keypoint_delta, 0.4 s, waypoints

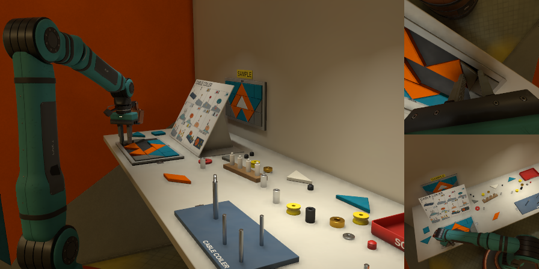R -336 357 1540, 0 100 0, -92 0 38, 29. Camera 389, -1 22 98, 100 3 0

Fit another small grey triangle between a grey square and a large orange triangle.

R500503500511500496488500505
